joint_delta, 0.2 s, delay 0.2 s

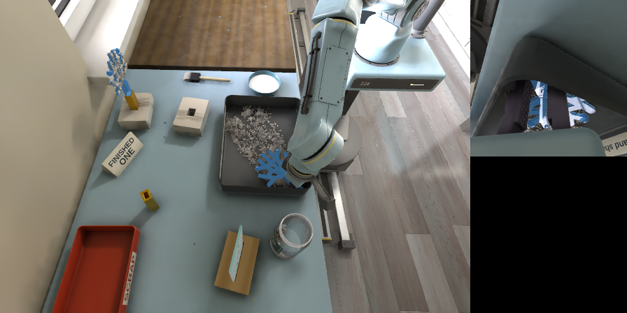R joints 51 62 36 72 -56 68 108, 595 -347 20, 0 0 -100, 69 -73 0, 18. Torso joints 486. Base. Camera 865 -498 614, -51 0 -86, -2 100 1

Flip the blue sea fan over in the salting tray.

R499501499500499500500498
